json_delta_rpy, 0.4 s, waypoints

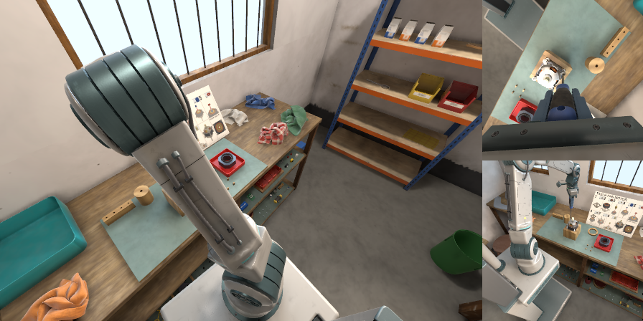R 538 31 302, -1 0 -100, 68 73 -1, 31. Base. Camera -14 100 781, 53 -43 -73, -63 -77 0

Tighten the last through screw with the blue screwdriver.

{"arm": {"position": {"x": 0.6, "y": -2.5, "z": -0.2}, "rotation": {"roll": 0.0, "pitch": 0.0, "yaw": 49.6}, "grip": 0.19}, "base": {"forward": 0.1, "left": 0.0, "turn_left": 0.0}}
